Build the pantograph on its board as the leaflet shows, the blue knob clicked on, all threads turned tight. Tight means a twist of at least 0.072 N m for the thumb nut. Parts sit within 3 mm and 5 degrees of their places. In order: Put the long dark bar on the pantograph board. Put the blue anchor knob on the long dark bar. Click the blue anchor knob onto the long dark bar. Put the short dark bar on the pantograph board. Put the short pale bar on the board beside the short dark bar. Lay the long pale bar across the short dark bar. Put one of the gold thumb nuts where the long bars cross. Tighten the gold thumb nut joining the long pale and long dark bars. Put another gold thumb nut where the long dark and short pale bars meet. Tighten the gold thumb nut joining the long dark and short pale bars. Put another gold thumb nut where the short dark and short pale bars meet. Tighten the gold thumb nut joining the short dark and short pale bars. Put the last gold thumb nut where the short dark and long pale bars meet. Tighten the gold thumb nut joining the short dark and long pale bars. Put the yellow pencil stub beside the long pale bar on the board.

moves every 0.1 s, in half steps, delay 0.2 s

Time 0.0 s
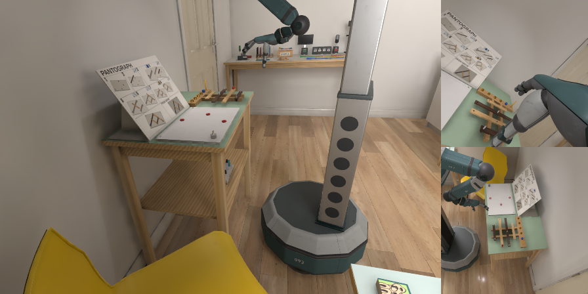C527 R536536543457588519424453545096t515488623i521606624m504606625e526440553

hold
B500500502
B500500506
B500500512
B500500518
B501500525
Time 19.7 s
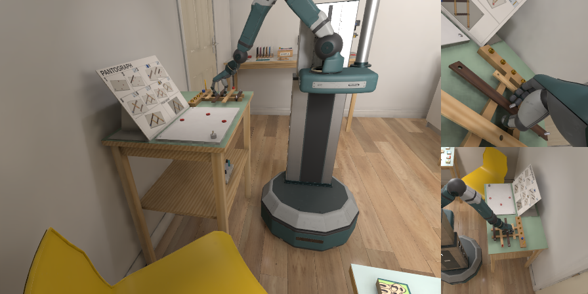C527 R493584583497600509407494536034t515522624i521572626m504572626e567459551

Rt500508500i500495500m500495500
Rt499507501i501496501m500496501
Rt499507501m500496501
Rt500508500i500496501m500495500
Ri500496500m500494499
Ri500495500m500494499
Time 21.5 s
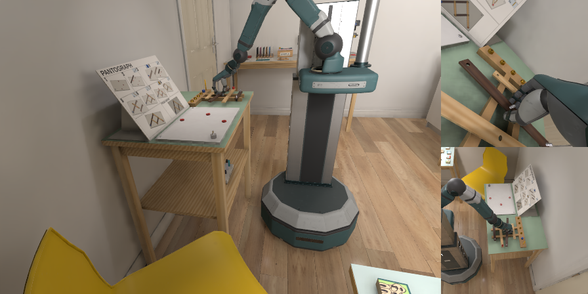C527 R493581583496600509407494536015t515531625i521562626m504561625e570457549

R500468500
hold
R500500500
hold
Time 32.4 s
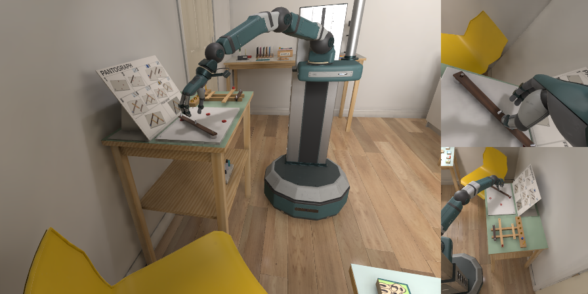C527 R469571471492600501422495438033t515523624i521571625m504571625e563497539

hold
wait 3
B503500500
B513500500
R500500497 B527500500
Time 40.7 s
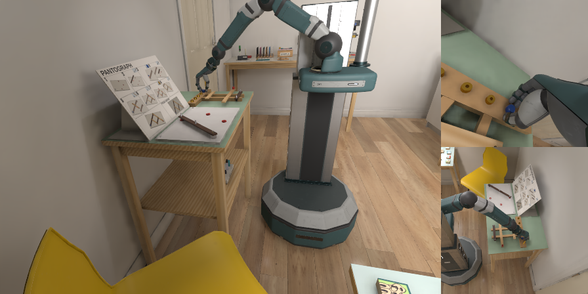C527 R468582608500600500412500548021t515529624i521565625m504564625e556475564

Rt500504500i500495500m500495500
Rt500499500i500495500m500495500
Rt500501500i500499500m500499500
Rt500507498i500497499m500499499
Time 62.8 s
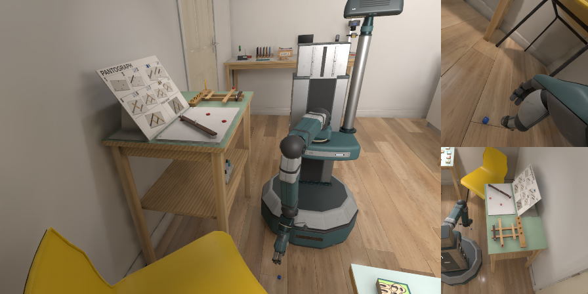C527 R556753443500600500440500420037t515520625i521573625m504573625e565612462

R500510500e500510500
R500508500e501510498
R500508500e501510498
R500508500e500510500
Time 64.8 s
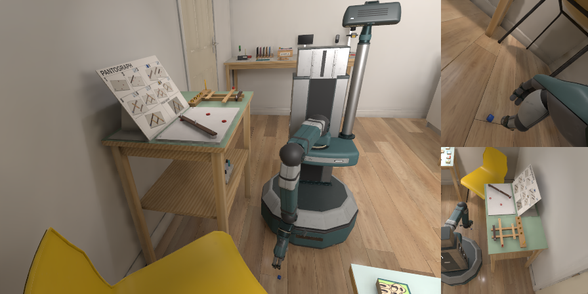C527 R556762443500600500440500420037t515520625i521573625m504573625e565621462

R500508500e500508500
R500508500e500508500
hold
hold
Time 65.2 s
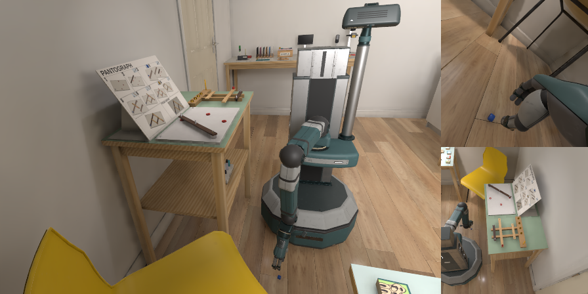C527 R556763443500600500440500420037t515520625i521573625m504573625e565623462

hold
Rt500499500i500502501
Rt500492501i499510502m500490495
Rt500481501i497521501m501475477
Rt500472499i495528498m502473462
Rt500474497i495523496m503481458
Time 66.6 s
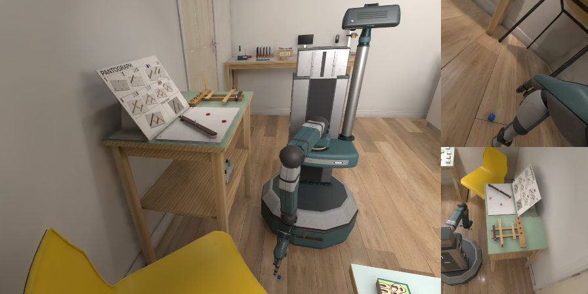C527 R556764443500600500440500420068t515490624i515603625m506544574e565624462

R498544499t500508499i500490499
R498544499t500513500i500488500
R498540499t500514500i500488500
R498526499t500512500i500490500
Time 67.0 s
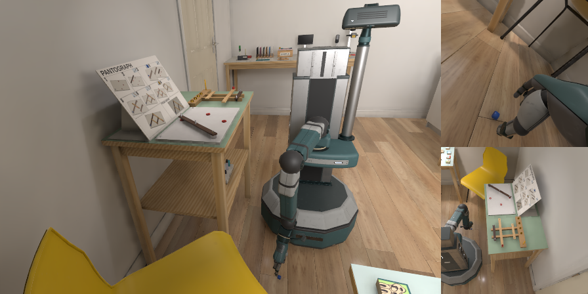C527 R555773443500600500440500420042t515507624i515584625m506544574e565633463

Rt500503500i500495500
R500502500t500501500i500497500
R500500500t500502500
Rt500501500i500497500
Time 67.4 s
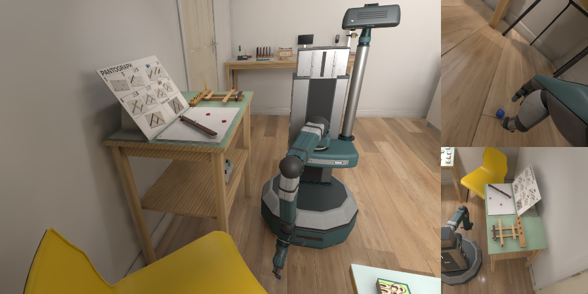C527 R555777442500600500440500420024t515519624i515573625m506544574e566637463

Rt500502500i500499500
Rt500504499i500496499m500500499
Rt500502500i500501500m500499500
Rm500499500
Rm500500501
hold
R502512501m500501500
R502526501
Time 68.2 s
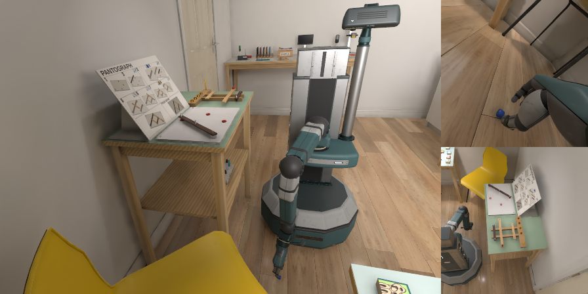C527 R555777442500600500440500420021t515522624i516572625m506543574e566637463

R503534503
R503534503
R503522503
R502508501
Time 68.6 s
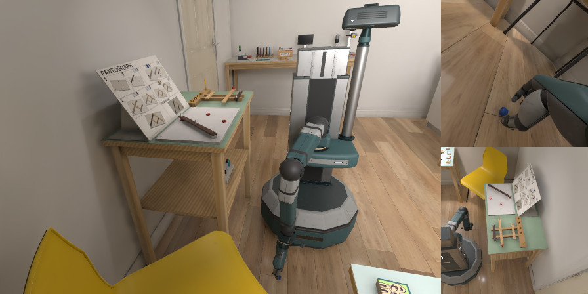C527 R555783443500600500440500420021t515522624i516572625m506544574e567643464

hold
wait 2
R498502499
R497506497
R497510497
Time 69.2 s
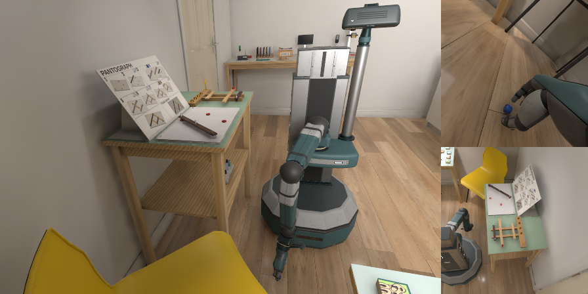C527 R556785443500600500440500420021t515522624i516572625m506544574e567644465

R498508499
R500508500
R500506500
R500506500
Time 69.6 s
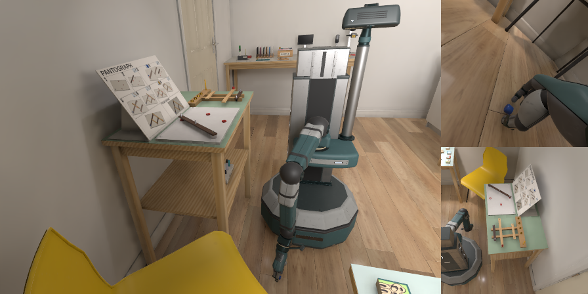C527 R555786442500600500440500420021t515522624i516572625m506544574e567646465

R500504500
R500504500
R500504500
R500506500
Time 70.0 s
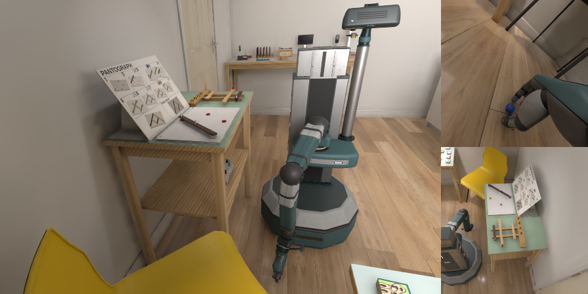C527 R555788443500600500440500420021t515522624i516572625m506544574e567647465

R500500500i499499500
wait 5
Rt500505500i500495500
R500498500
Rt500505500i500495500
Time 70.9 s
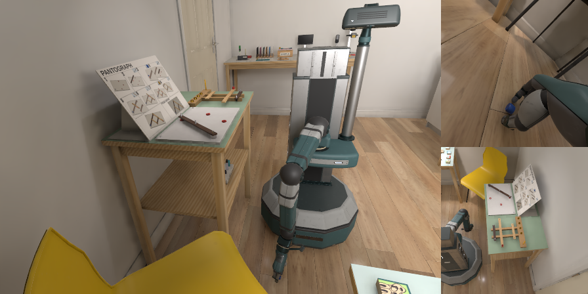C527 R555788442500600500440500420021t515522624i515572625m506544574e567647465

Rt500505500i500495500
Rt500505500i500495500
Ri501495500
Rt500504500i501494500
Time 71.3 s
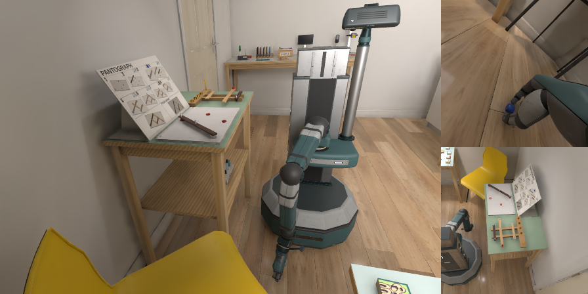C527 R555788442500600500440500420012t515528625i515566625m506544574e567647465

Rt500505500i501495500
Rt500502500
Rt500504499i500496499m500500499
Rt501507497i501493497m500500497
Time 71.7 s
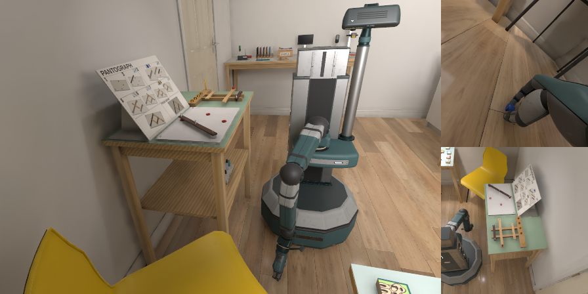C527 R555787442500600500440500420006t515531625i516561626m506544574e567647465

Rt501508497i501492497
Rt500510497i501491497m500500497
Ri501492498m500500497
Rm500500497
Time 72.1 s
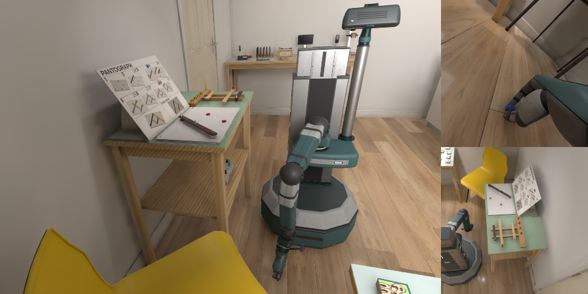C527 R555788443500600500440500420005t515532624i516560625m506544572e567647465

Rt501509498m500500497
hold
Rm500500497
R498498499
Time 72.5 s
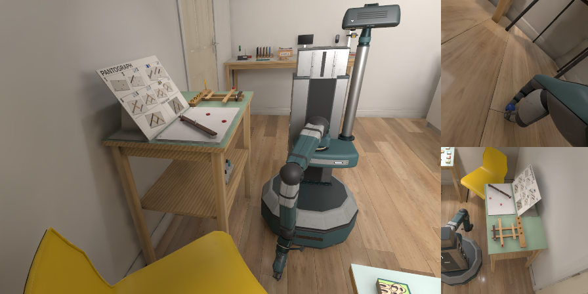C527 R555788442500600500440500420005t515532624i516560625m507544568e567647465

R498486499
R500472500i501491498m500500497
R502466501
R500466500
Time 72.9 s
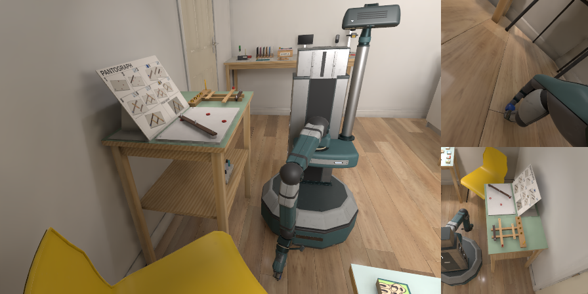C527 R555785442500600500440500420005t515532624i516560625m507544566e567644465

R500478500
hold
hold
hold
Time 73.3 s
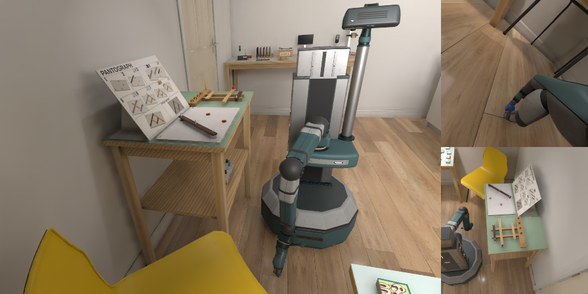C527 R555780443500600500440500420005t515532624i515560626m507544564e566639464

hold
R500498500
R500494500e500494500
R500486500e500488500
R500480500e500480500
R500472500e500472500
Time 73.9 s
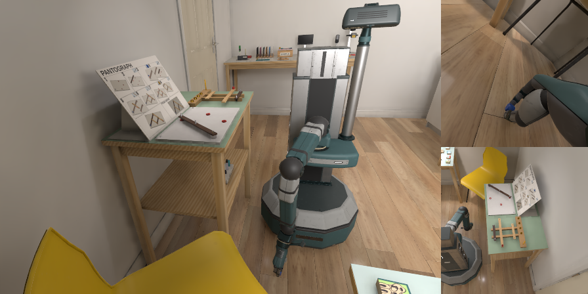C527 R555778443500600500440500420005t515532624i515560626m507544564e566638464

R500466500e500466500
R498460499e500460500
R500454500e500454500
R500446500e498448499
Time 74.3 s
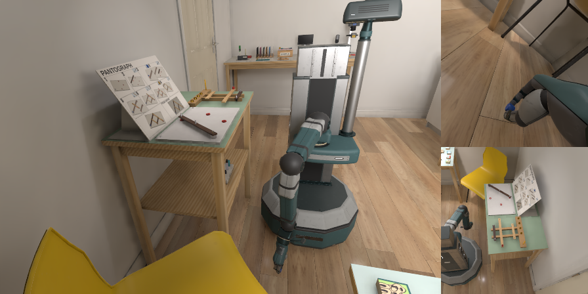C527 R555770442500600500440500420005t515532624i515560626m507544564e566631464

R500452500e500452500
R500458500e500458500
R500460500e500460500
R500460500e500460500
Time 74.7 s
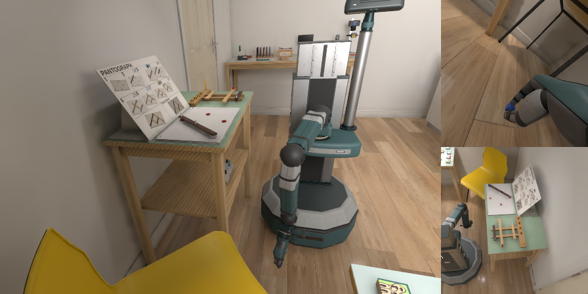C527 R555760442500600500440500420005t515532624i515560626m507544564e566620463

R500462500e500462500
R500462500e500462500
R500464500e500464500
R500462500e500462500
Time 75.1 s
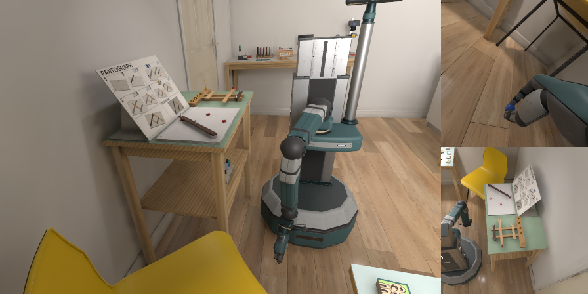C527 R555752442500600500440500420005t515532624i515560626m507544564e566612463

R500462500e500462500
R500462500e500462500
R500466500e500466500
R500466500e500468500
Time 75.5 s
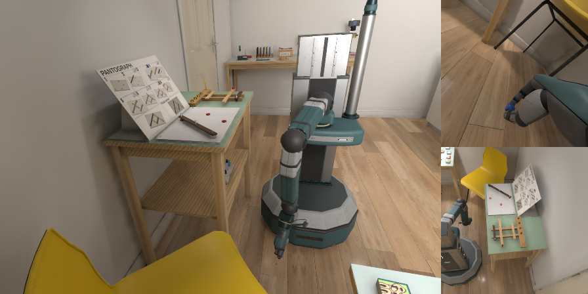C527 R555744442500600500440500420005t515532624i515560626m507544564e566604463

R500464500e500464500
R500464500e500464500
R500468500e502468501
R500462500e500462500
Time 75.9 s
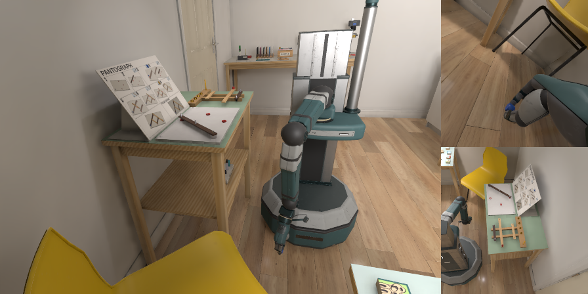C527 R555737442500600500440500420005t515532624i515560626m507544564e566596463

R500462500e500462500
R500462500e500462500
R500462500e500462500
R500460500e500460500
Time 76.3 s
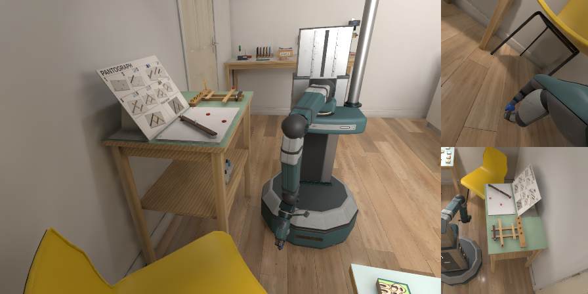C527 R555729442500600500440500420005t515532624i515560626m507544564e566589463

R500462500e500462500
R500462500e500462500
R500462500e500462500
R500462500e500462500
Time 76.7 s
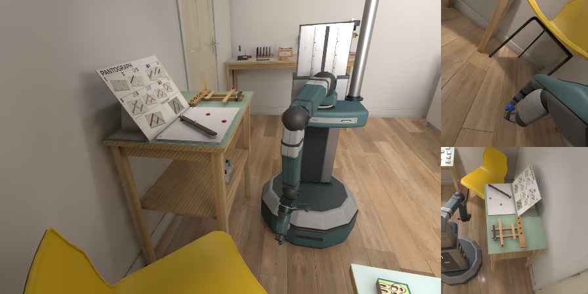C527 R555721442500600500440500420005t515532624i515560626m507544564e566580463

R500464500e500464500
R500464500e500464500
R500464500e500464500
R500466500e500466500
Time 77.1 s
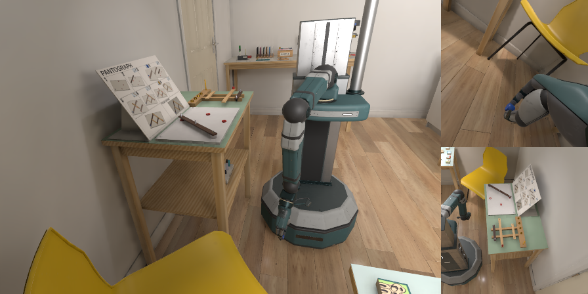C527 R555713442500600500440500420005t515532624i515560626m507544564e566572463

R500468500e500468500
R500468500e500468500
R500468500e500468500
R501470498e502470501
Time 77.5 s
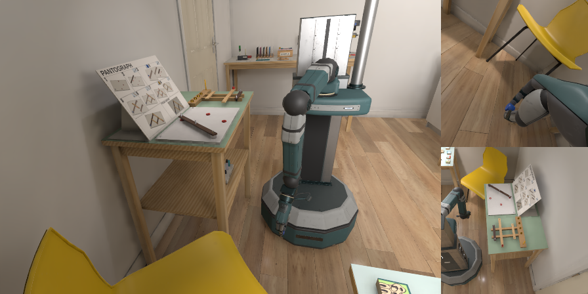C527 R555706442500600500440500420005t515532624i515560626m507544564e566565463

R501462498e502462501
R500456500e500456500
R500458500e500458500
R500462500e500462500
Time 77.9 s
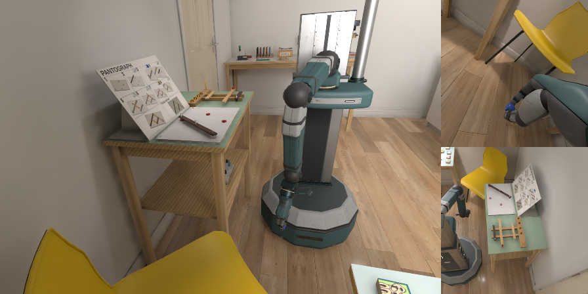C527 R555697442500600500440500420005t515532624i515560626m507544564e566557463

R500468500t501508498i502490497m500501499e502468501
R500474500e502474501
R500480500e502480501
R500486500
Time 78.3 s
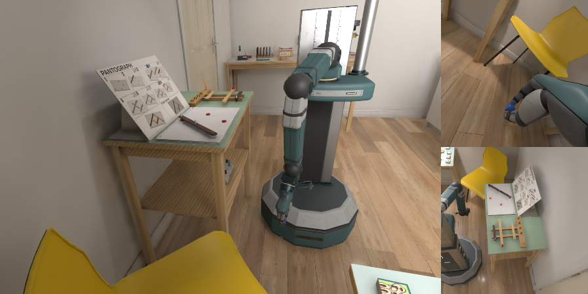C527 R555691442500600500440500420005t515532624i516560626m507545563e566550464

hold
hold
hold
hold
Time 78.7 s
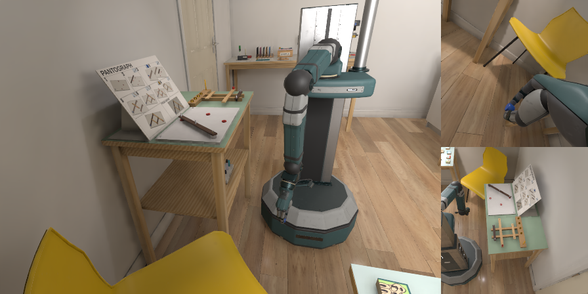C527 R555689442500600500440500420006t515532624i516560626m507545563e566549464

R502470501
R500438500
R500412500
R500400500
R500392500
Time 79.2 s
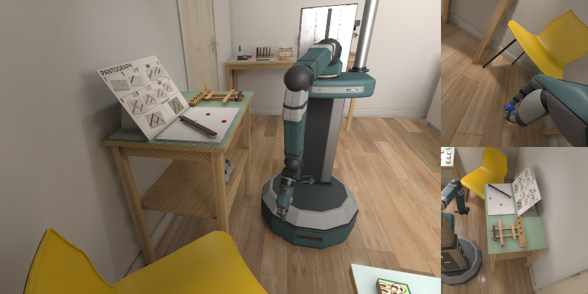C527 R555681442500600500440500420006t515532624i516560626m507545563e565538462

R500390500
R500390500
R500390500
R500390500
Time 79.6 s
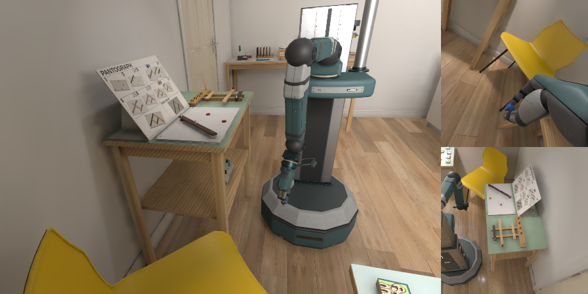C527 R555655442500600500440500420006t515532625i516560626m507545563e566514464

R500390500
R500392500
R500392500
R500390500
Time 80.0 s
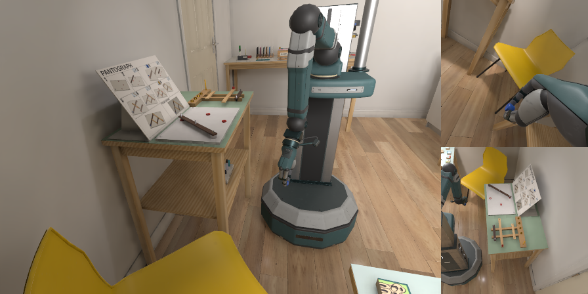C527 R555631443500600500440500420006t515532624i516560626m507545563e571491471

R500390500
R501390498
R501390498
R500390500
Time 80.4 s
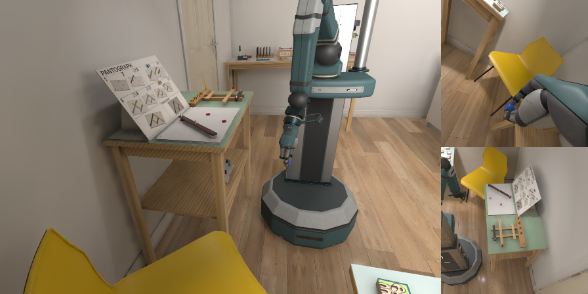C527 R555611443500600500440500420006t515532625i516560626m507545563e581469484

R499390502
R497390500500502500500
R493392505498504499500
R479402513494514498500
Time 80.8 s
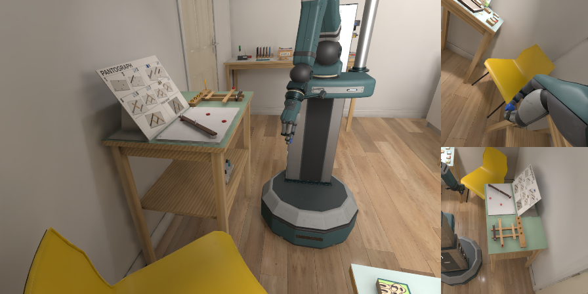C527 R555587443500600499440500420006t515532625i516560626m507545563e594454502

R464414525490524497500
R455440530485530496500
R451464535485534496500
R447482536484534497500
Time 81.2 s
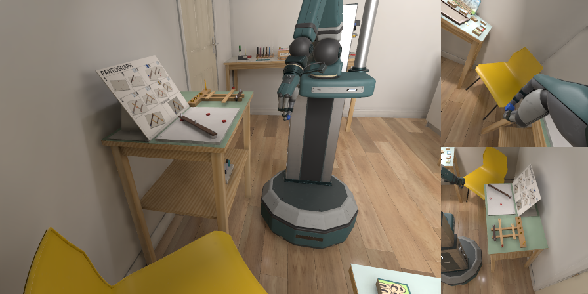C527 R550567446501600494431496428006t515532625i516560626m507545563e604449517

R445492538483534499500
R447498539481534498500
R447502539481534498500
R446502541483532499500
